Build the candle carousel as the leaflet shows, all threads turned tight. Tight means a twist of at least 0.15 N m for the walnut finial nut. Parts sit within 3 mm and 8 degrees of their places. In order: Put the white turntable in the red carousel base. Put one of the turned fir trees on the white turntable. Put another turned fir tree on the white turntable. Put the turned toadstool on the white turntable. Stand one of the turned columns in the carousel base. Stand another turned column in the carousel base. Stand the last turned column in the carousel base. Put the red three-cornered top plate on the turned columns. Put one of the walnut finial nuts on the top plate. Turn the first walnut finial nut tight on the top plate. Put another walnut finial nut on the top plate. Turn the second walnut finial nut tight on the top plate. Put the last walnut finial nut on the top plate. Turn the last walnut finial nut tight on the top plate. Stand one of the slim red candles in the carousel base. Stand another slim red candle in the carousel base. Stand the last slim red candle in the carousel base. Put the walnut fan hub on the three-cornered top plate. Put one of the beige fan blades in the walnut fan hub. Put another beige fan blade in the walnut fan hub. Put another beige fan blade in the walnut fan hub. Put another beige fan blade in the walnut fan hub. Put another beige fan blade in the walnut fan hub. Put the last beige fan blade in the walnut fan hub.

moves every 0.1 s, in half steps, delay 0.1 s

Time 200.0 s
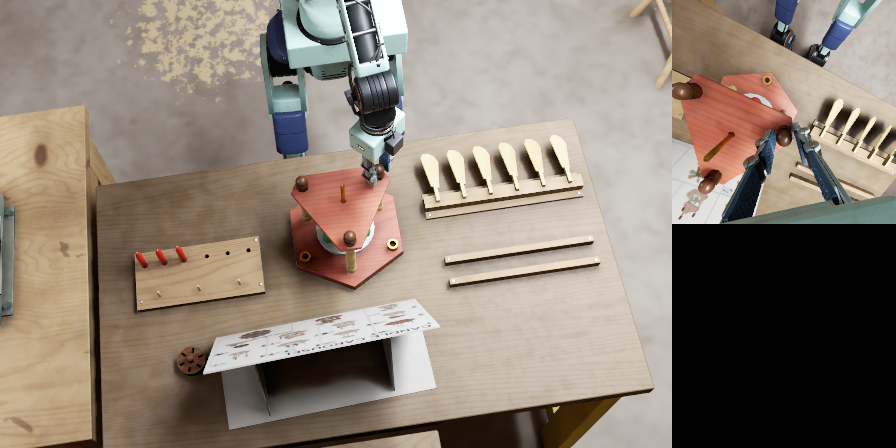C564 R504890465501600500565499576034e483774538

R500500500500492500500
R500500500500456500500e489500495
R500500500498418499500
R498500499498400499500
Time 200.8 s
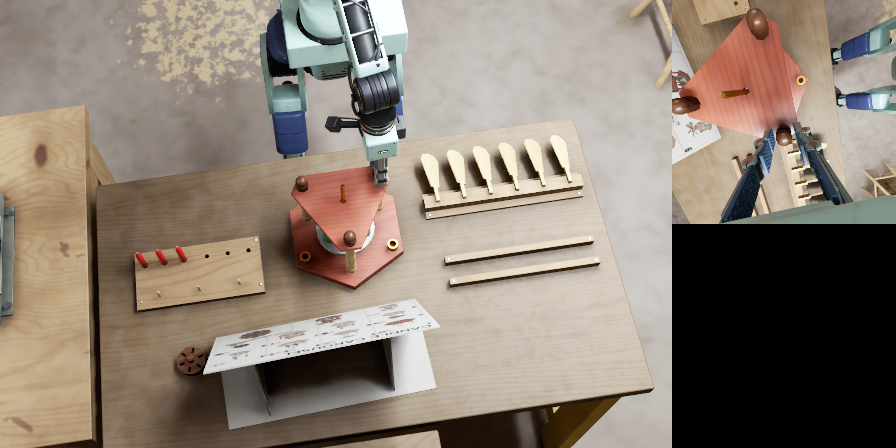C564 R504889465501600499462501593034e480774537

R500500500500394500500
R500500500500394500500
R500500500498396499500e484502497
R500500500497394501500
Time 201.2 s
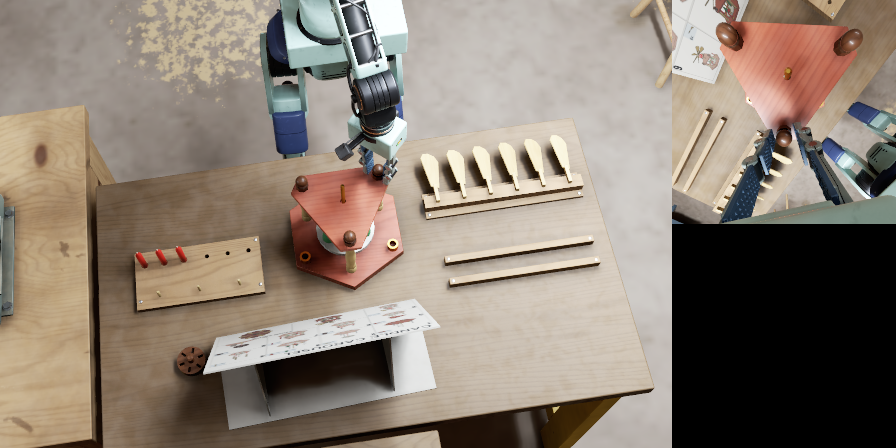C564 R504889465502600500408502538034e477774537

R500500500497396501500
R500500500500396500500
R500500500500396500500
R500500500500396500500
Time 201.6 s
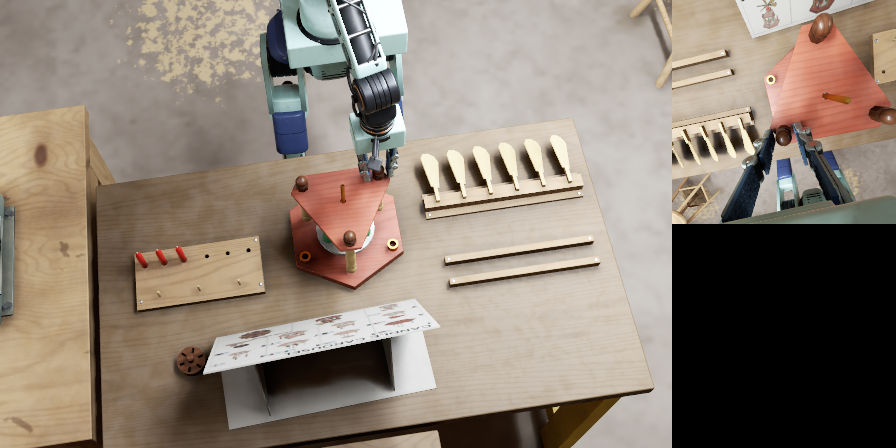C564 R504889465502600500408501462034e475774536

R500500500498396499500e479504493
R500500500498394499500
R497500501497396501500
R500500500499396502500
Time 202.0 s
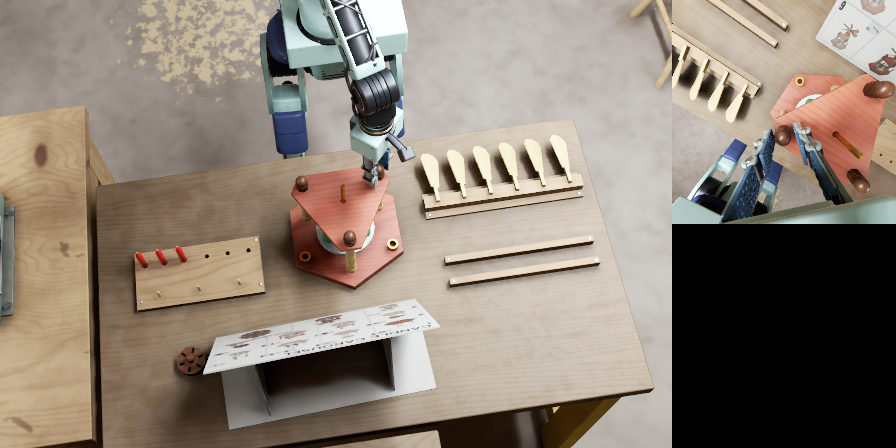C564 R504889465502600499461500408034e471775535

R500500500500394500500
R500500500500394500500e472508490
R500500500498396499500
R500502500498396499500
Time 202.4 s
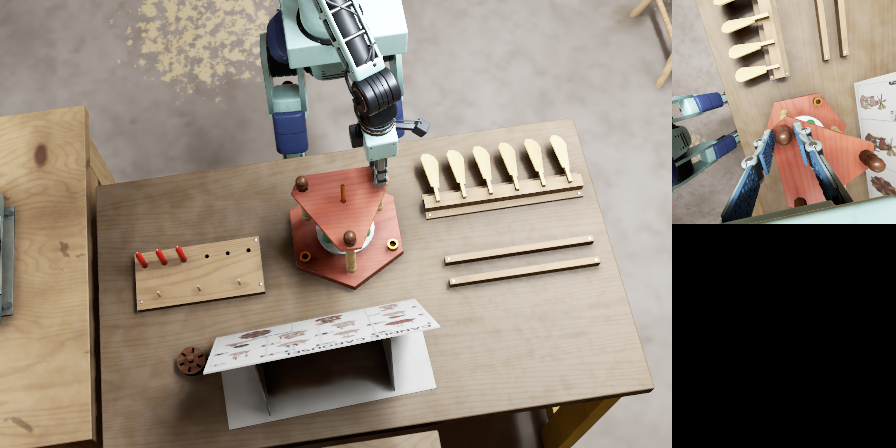C564 R504889465502600500539499408034e465777533

R500502500499398502500
R500500500499396502500
R500500500498396499500e459516485
R500500500498394499500
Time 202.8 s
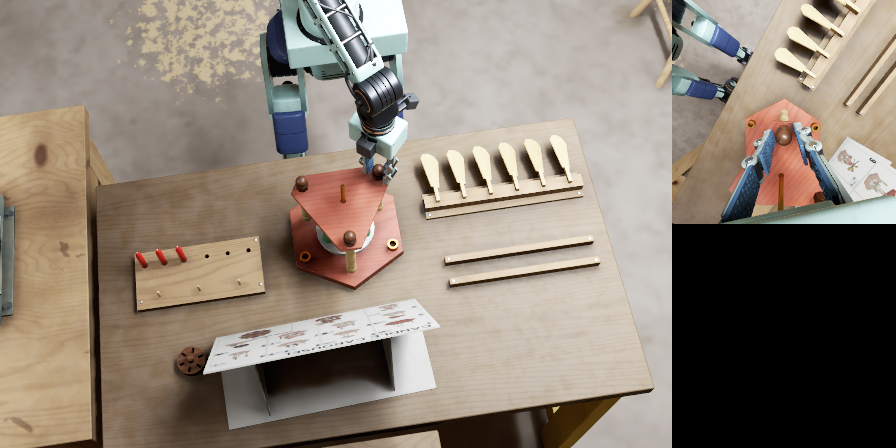C564 R504889465501600500592499461034e458779530

R498500499500402500500
R501500498500440500500
R500500500500480500500
hold
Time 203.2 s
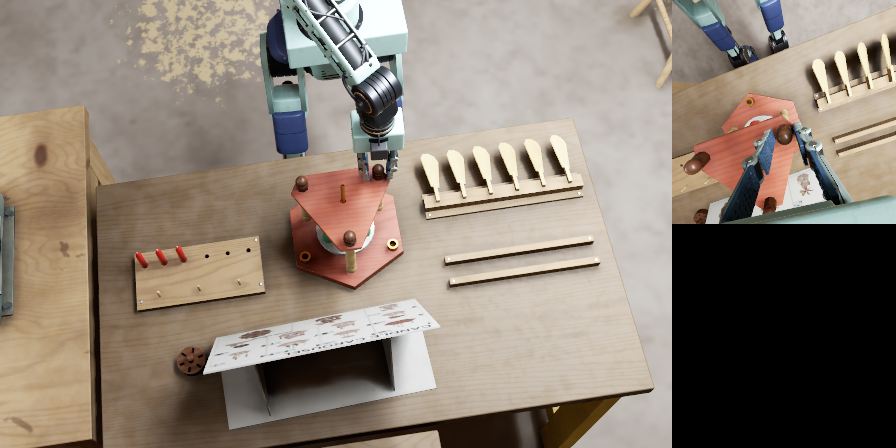C564 R504889465501600500600499507034e453782527

R500500500500500500466
hold
hold
hold
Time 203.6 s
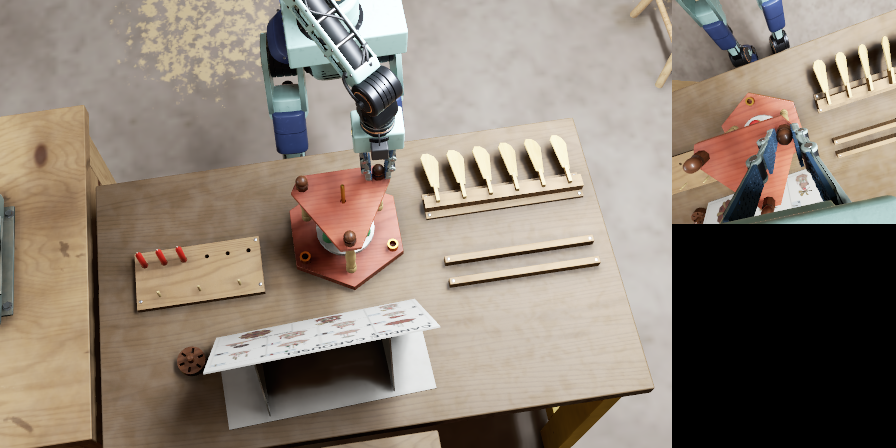C564 R504889465501600500600499508024e453782527

hold
hold
R500500500500508500500
R500500500500546500500
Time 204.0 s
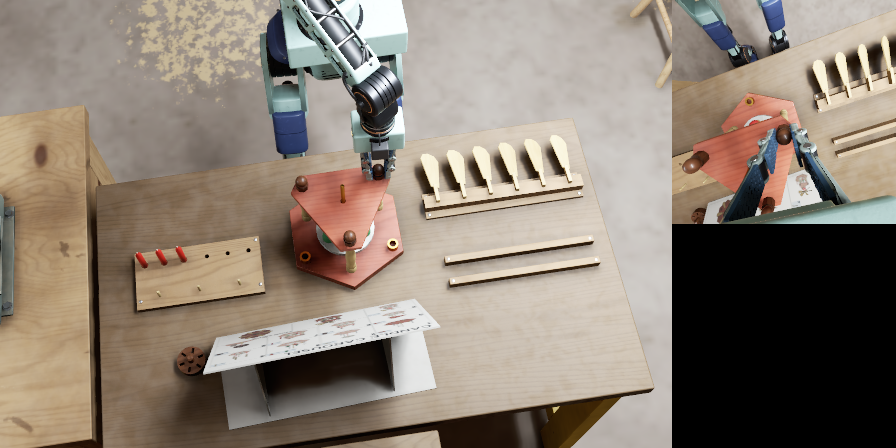C564 R504889465502600500600498506023e453782527

R499500502500586500500
R499500502502606501500
R500502500503608499500
R500502500501608498500
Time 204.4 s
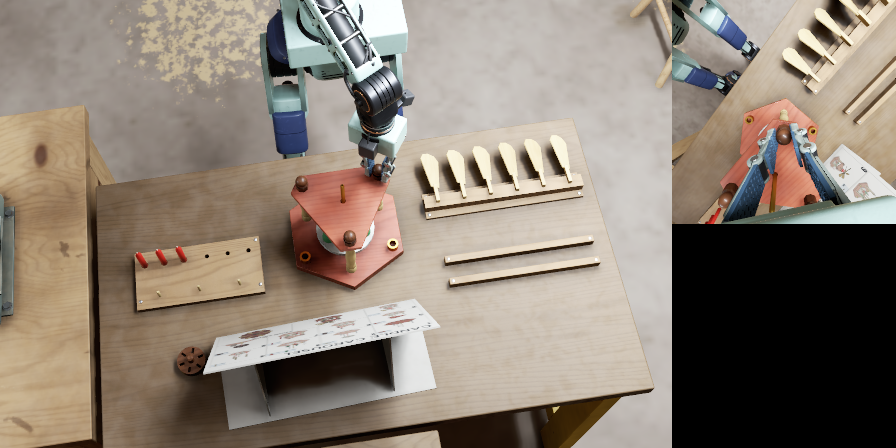C564 R504889465502600500579499438023e461778531

R500502500500608500500
R502502501502608501500
R502502501503608499500
R503502499503608499500
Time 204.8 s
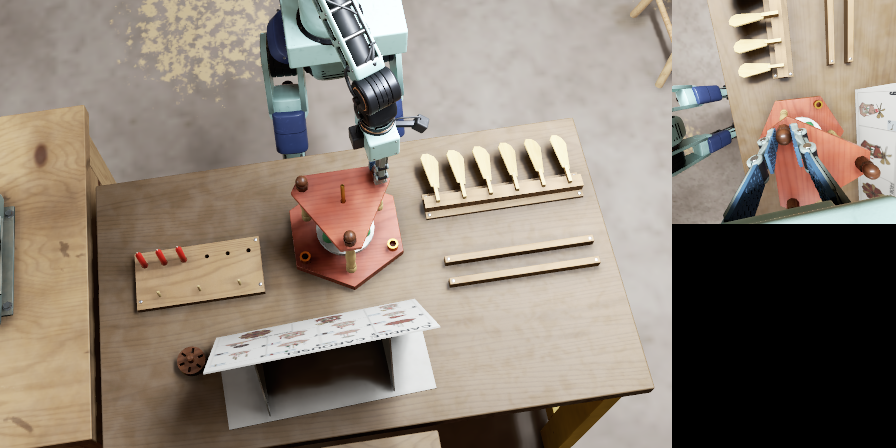C564 R504889465502600500508499400023e469775534

R503502499502608501500
R503500499502608501500
R501500498503608499500e512498503
R501500498501608498500
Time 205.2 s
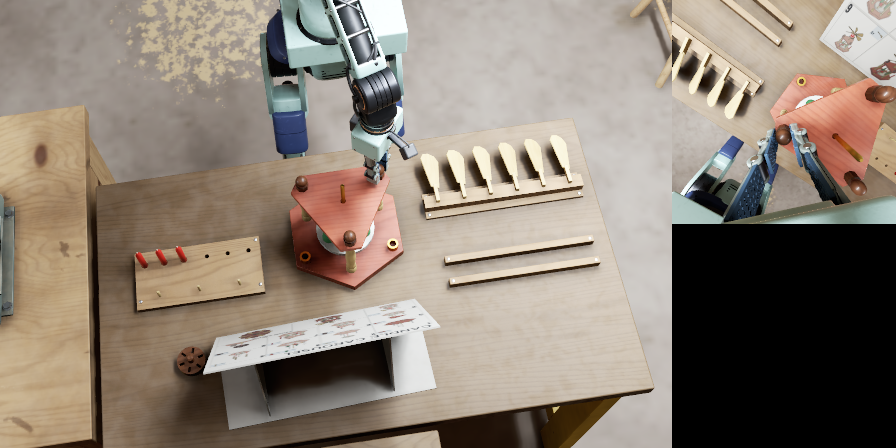C564 R504889465501600500433500425023e473774535

R501500498501608498500
R502500496503608499500
R502500496503608499500
R502500496501608498500
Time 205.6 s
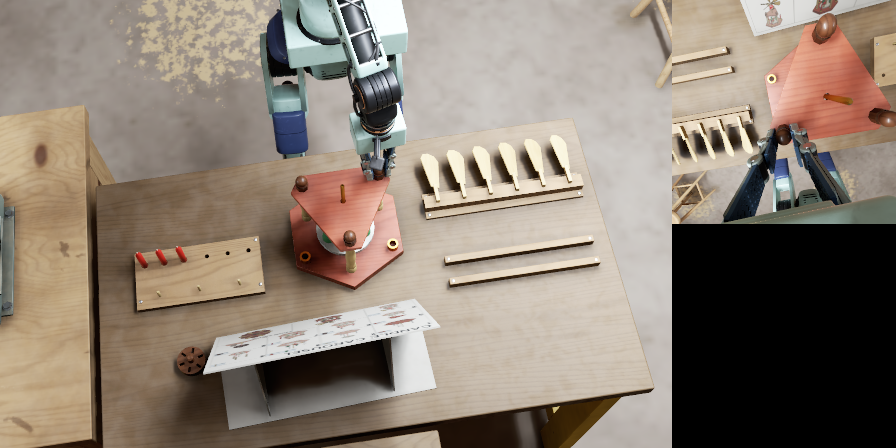C564 R504890465501600500400501497023e476774536

R499500497501610498500
R499500497501608498500
R499500497501610498500
R499500497500608500500
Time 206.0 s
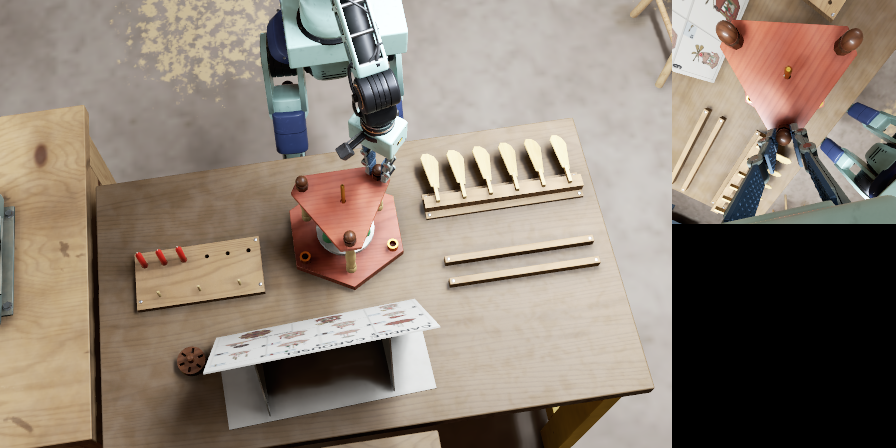C564 R504890465501600500429501571023e479774537

R499500497500610500500
R498502499503610499500
R498502499503608499500
R498502499502608501500e502500501
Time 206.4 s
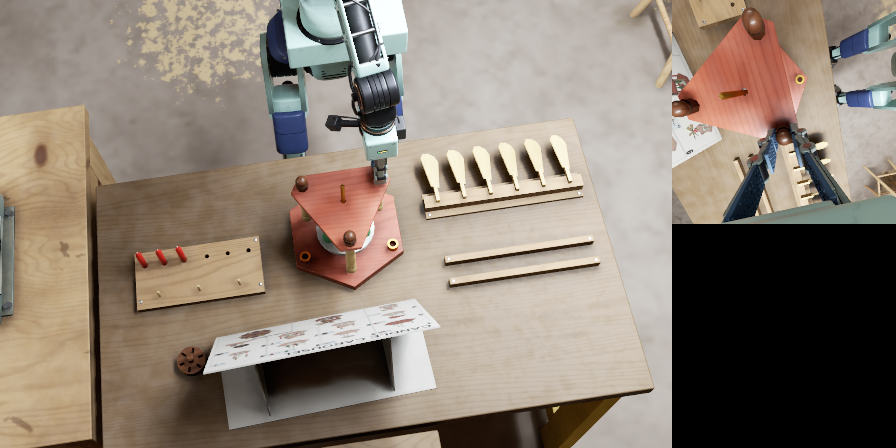C564 R504890465502600500503500600023e482773538

R498502499502610501500
R498502499503610499500
R498502499503600499500
R497502501503564499500
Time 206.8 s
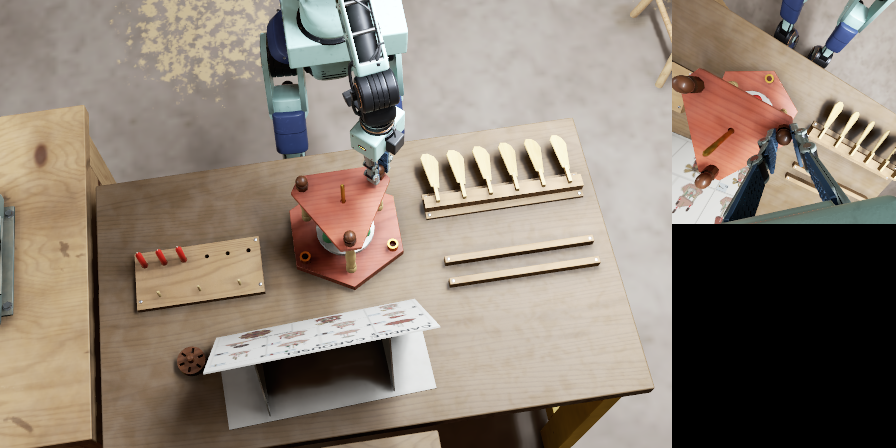C564 R504890465501600499574500567023e483773538

hold
hold
hold
R499500502503500499511
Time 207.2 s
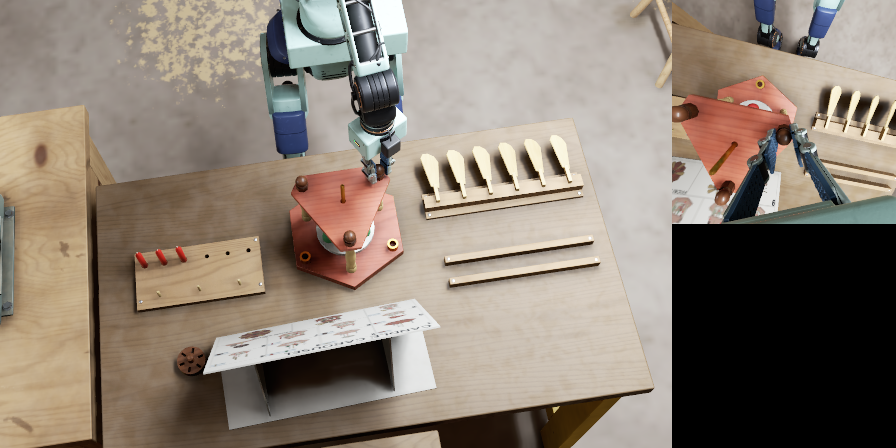C564 R504890465501600499580500559023e483773538

hold
R500500500
hold
R501500498500476500500
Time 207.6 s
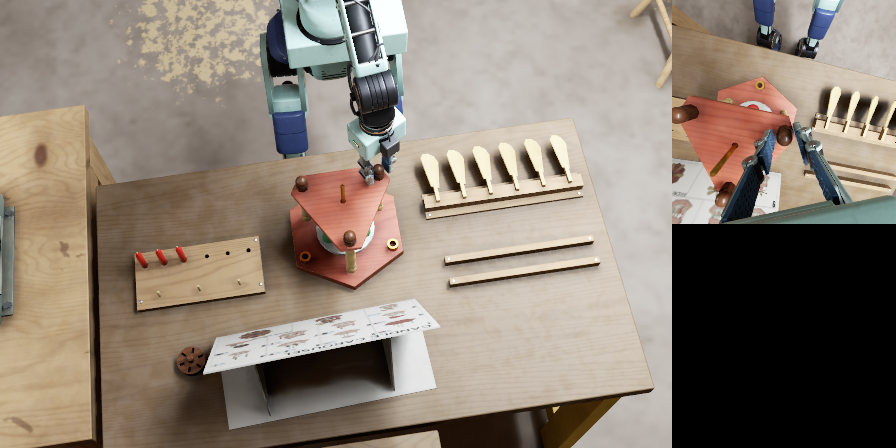C564 R504890465502600500581499559034e483773538

R500500500500434500500
R500500500498406499500
R500500500498396499500
R500500500497396501500
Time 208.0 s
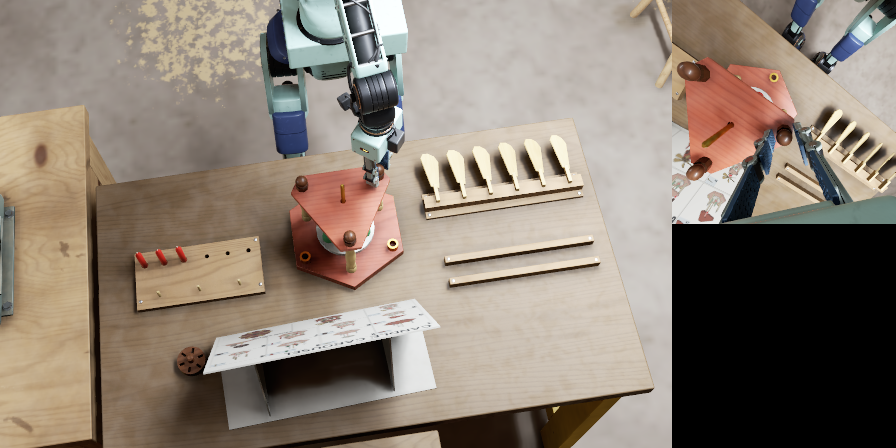C564 R504890465502600500532499595034e482774538

R500500500497396501500
R500500500498396499500
R500500500500396500500
R500500500500394500500e483502493
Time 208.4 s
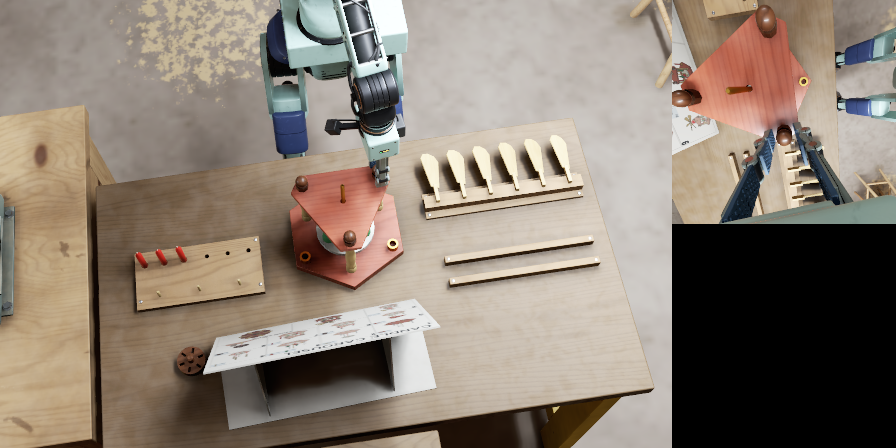C564 R504890465502600500456501590034e480774537

R500500500498394499500
R498500499498396499500
R500500500497396501500
R500500500497396501500
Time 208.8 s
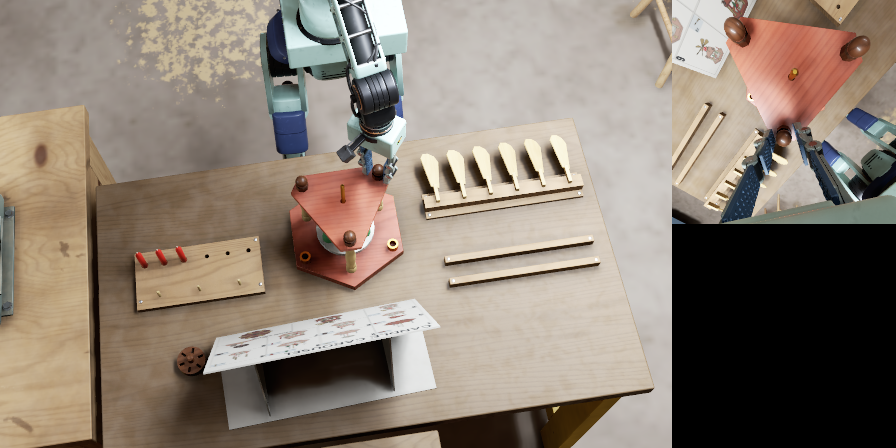C564 R504890465502600500405502531034e477774536

R500500500500396500500
R500500500500396500500
R500502500498398499500e481504494
R499502502498394499500
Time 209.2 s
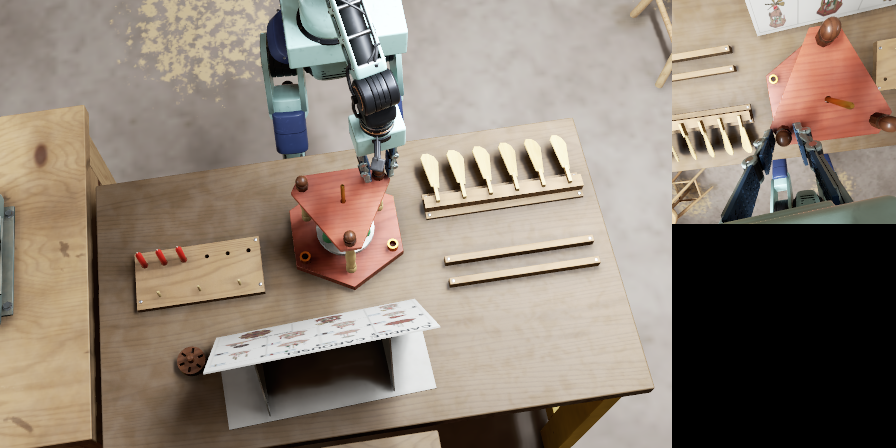C564 R504890465502600500407502464034e476774536

R500500500499396502500
R501498498499396502500
R500500500498396499500
R499500502498396499500
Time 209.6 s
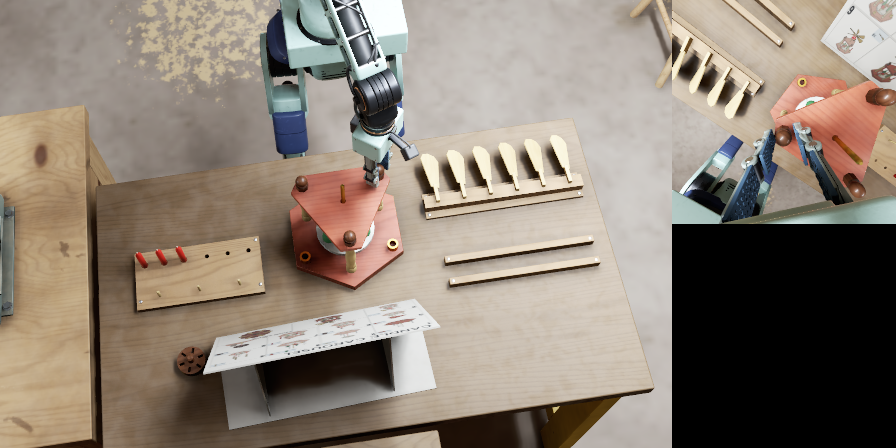C564 R504890465502600500469500405034e471775534

R500500500500398500500e475506492
R501500498499398502500
R500502500498396499500
R501500503498394499500
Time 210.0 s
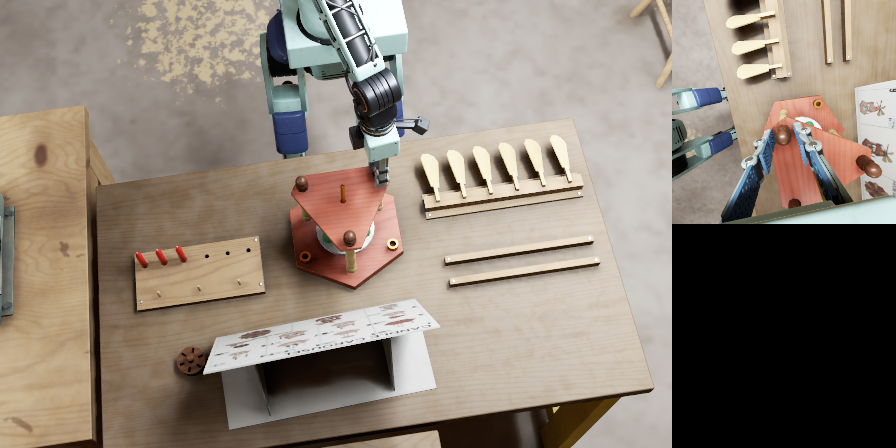C564 R504890465502600500545499411034e466776533

R500500500500396500500e464514487
R499500497499394502500
R499500497498398499500
R502500501498420499500
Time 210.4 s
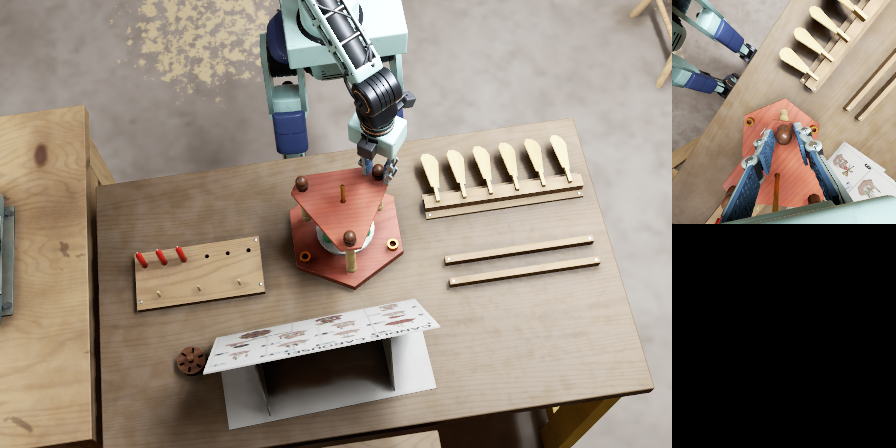C564 R504890465502600500595498468034e458779530

R499500502500460500500
hold
hold
R500502500500502500466
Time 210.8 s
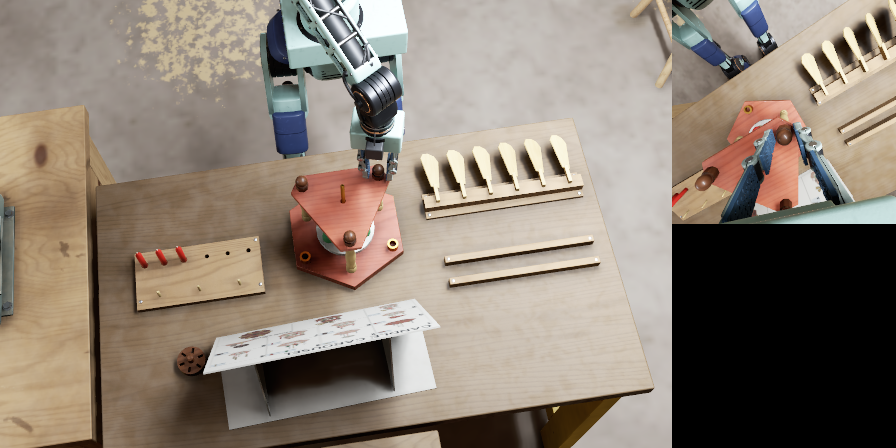C564 R504890465502600500599498485034e456780529

hold
R500500500
hold
hold
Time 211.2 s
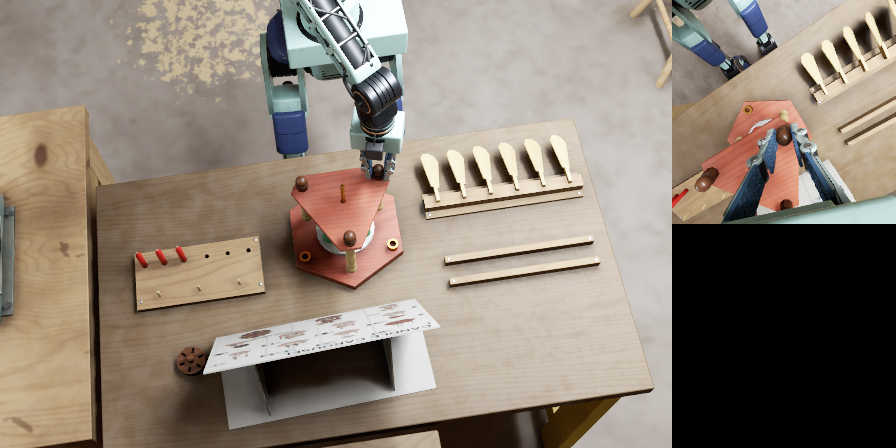C564 R504890465502600500599498485023e456780529

hold
R500500500500522500500
R500500500500564500500
R500500500502594501500
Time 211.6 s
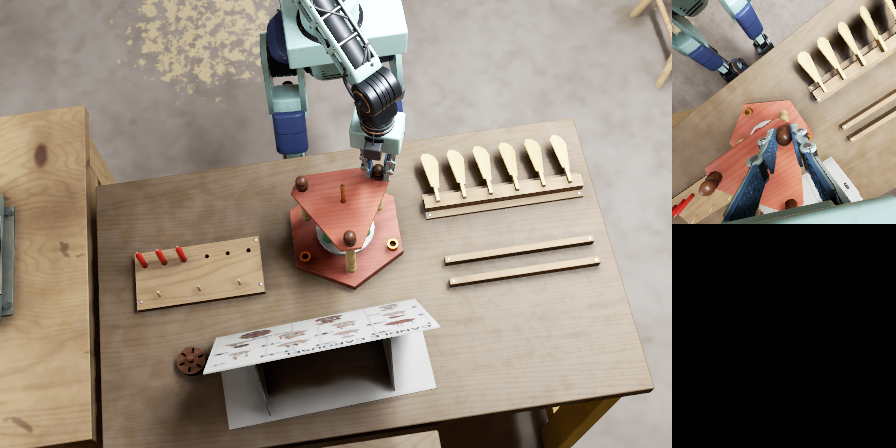C564 R504890465502600500593498464023e459779530

R500500500502604501500
R500500500502604501500e527488509
R500500500502604501500
R500500500502604501500
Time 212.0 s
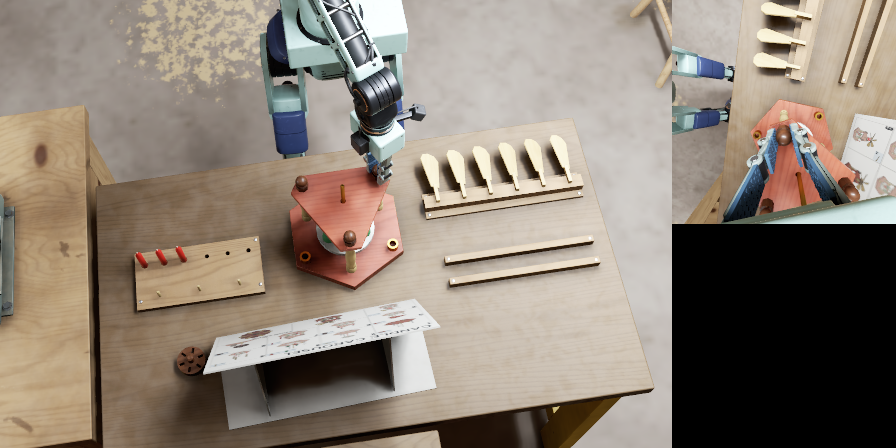C564 R504890465502600500540499409023e466776533

R500500500503602499500
R500500500503604499500
R501500498502604501500
R501500498502604501500
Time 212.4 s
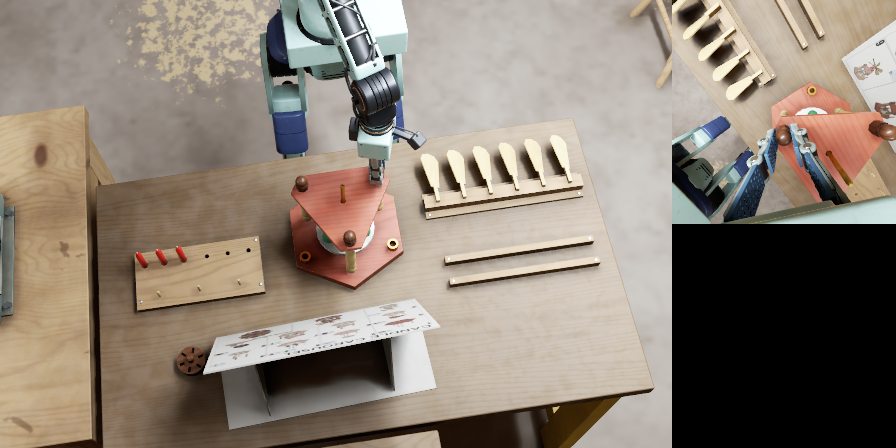C564 R504890465502600499474500403023e470775534

R501500498503604499500
R501500498503604499500
R501500498503606499500
R501500498503602499500
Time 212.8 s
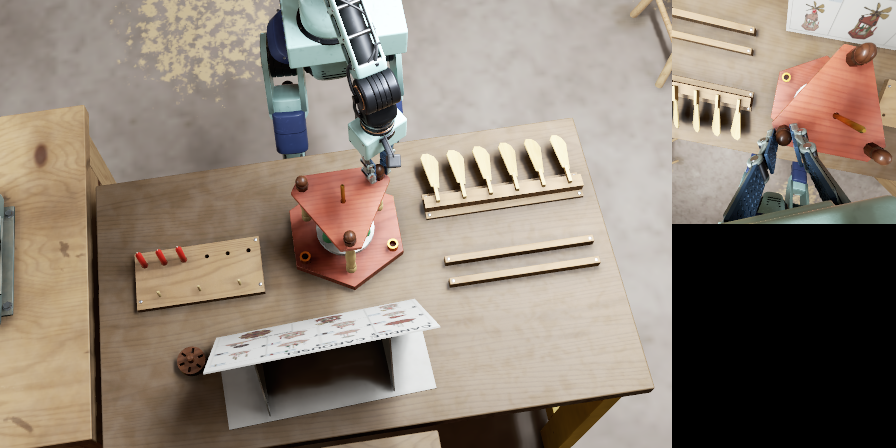C564 R504890465501600500409501458023e475774536

R501500498503604499500
R501500498501604498500
R501500498501606498500
R499500497501604498500
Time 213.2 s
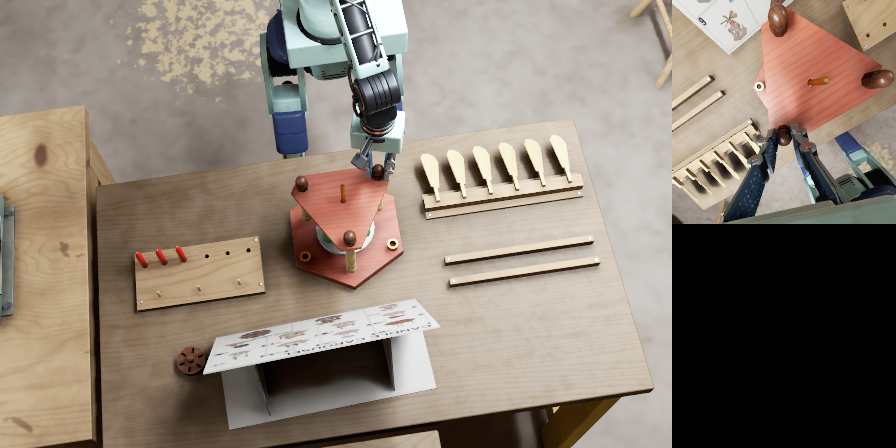C564 R504890465501600500403501526023e478774536

R499500497501604498500e502500501
R499500497501604498500
R499500497503606499500
R498500499503606499500
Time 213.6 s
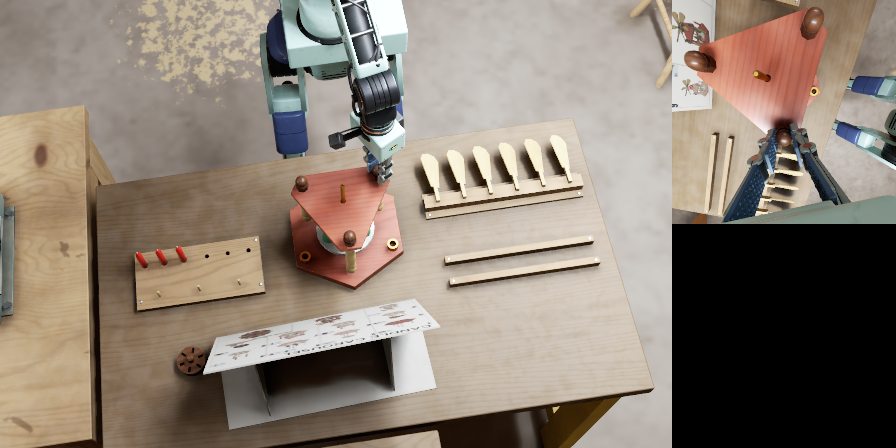C564 R504890465502600500458501591023e480774537

R500500500502604501500
R500500500502604501500
R500500500502604501500
R500500500503604499500
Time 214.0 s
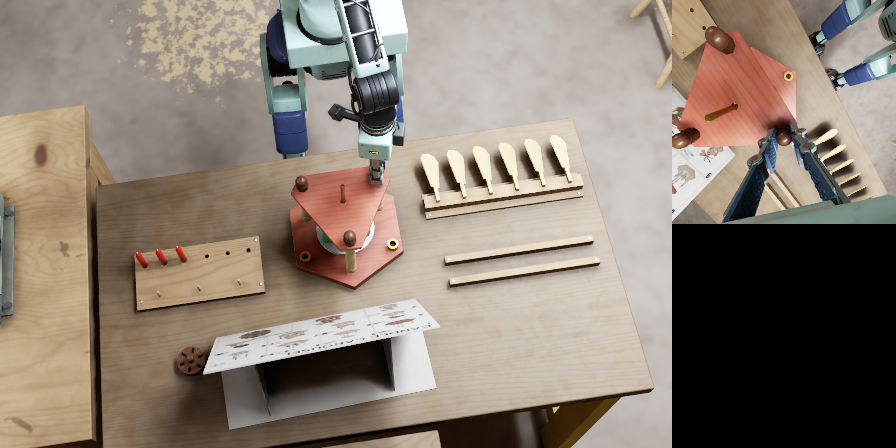C564 R504890465502600499524500597023e481773537

R500500500503604499500
R500500500503580499500
R500500500503540499500
R500500500503510499500
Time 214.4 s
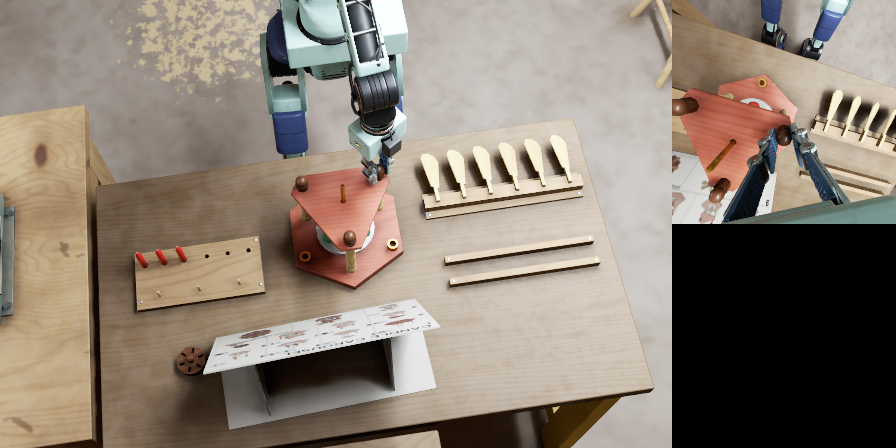C564 R504890465501600499579500562023e484773538

hold
hold
R500500500503500499511
hold
hold
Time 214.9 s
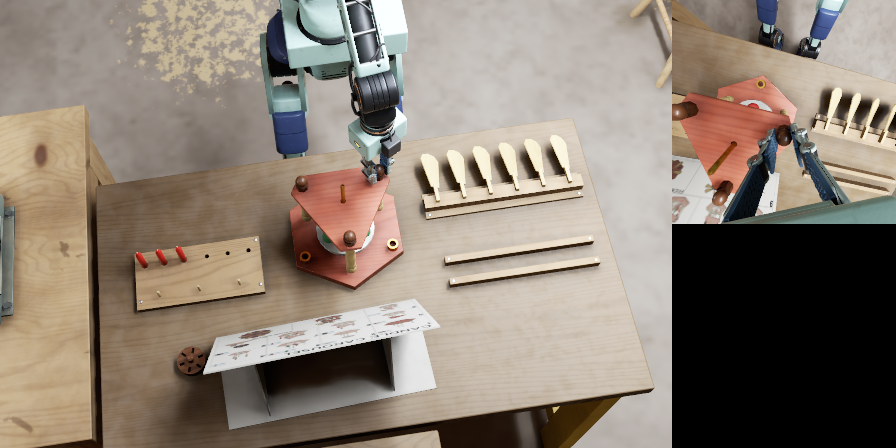C564 R504890465501600500579499561029e484773538

R500500500500500500500
R500500500500476500500
R500500500498434499500
R500500500498406499500
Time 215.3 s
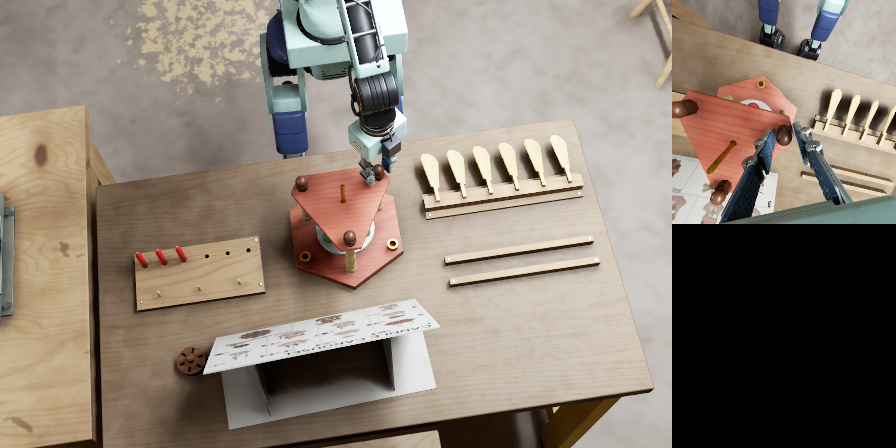C564 R504890465501600500574499567034e483774538

R500498500498398499500
R500498500497398501500
R498500499497396501500e484502496
R500500500500396500500
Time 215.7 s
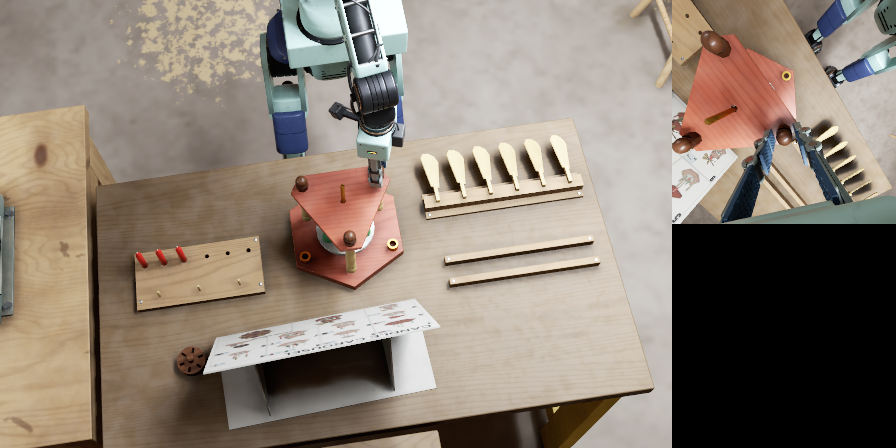C564 R504890465502600499510500599034e482773538

R498500499500396500500
R500500500498394499500
R500500500498396499500
R500500500497396501500
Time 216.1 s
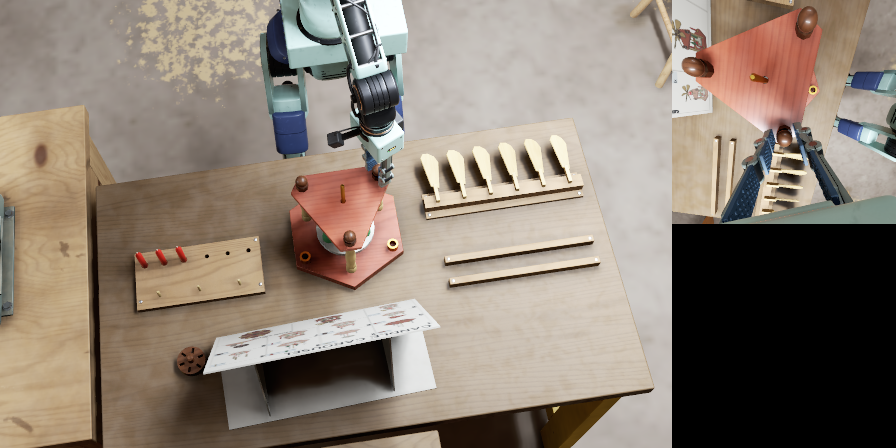C564 R504890465502600500437501578034e479774537

R500500500497394501500
R500500500500396500500
R500500500500396500500
R500500500498396499500e483502495
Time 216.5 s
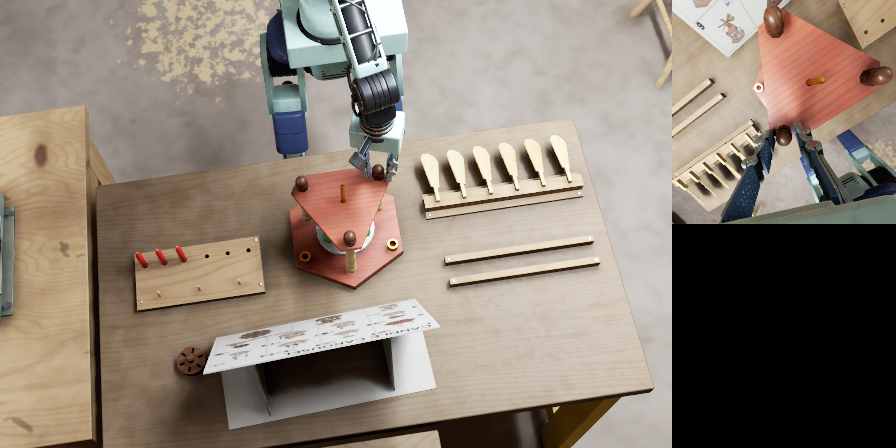C564 R504890465502600500400502501034e476774536

R499500502497394501500
R500500500499394502500
R501500498500398500500
R500500500500396500500
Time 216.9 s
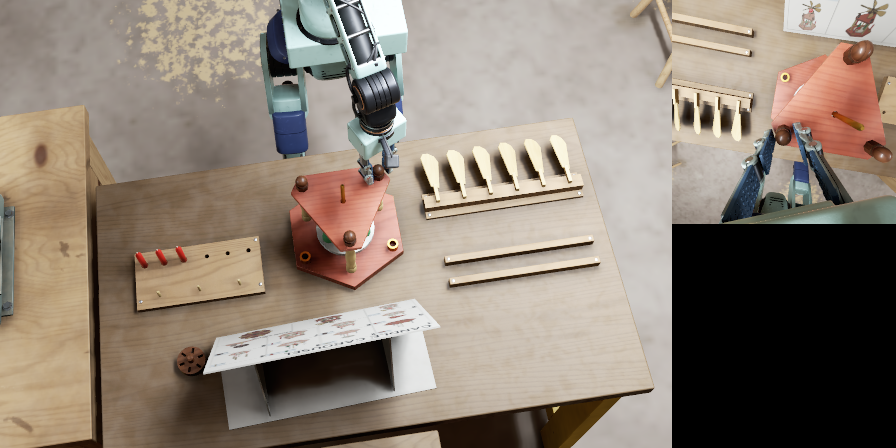C564 R504890465501600500423501437034e474774535

R499500502498396499500
R500500500498396499500e475506493
R498500499499396502500
R498500499499398502500
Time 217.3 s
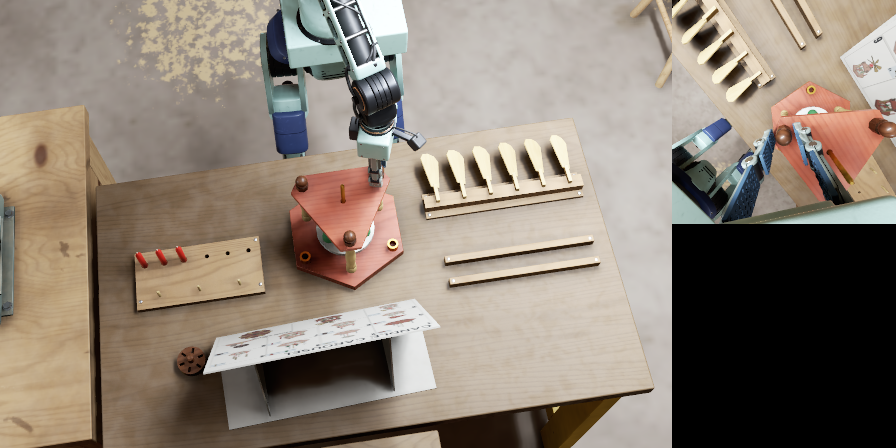C564 R504890465502600500490500400034e470775534

R502500501498396499500
R502500501498396499500
R500500500500394500500e464512487
R500502500500396500500
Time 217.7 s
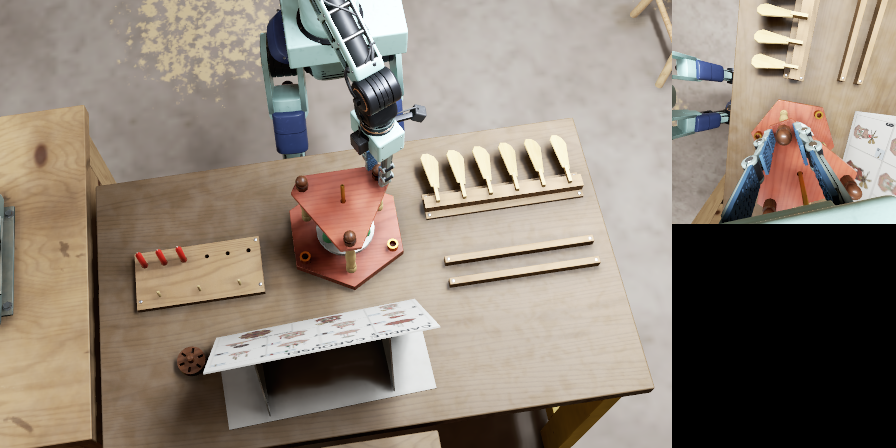C564 R504890465502600500571499429034e462778531

R498500499498398499500
R500500500498418499500
R500500500500462500500
hold
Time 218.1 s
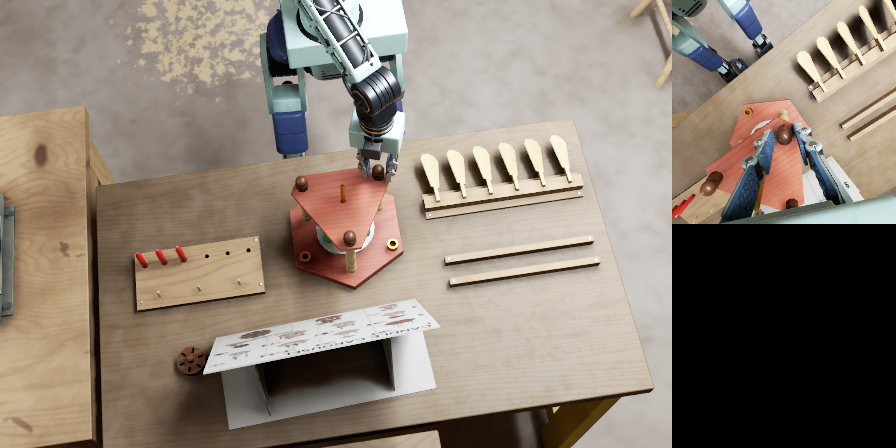C564 R504890465502600500599498486034e456780529

hold
R500500500500500500466
hold
hold
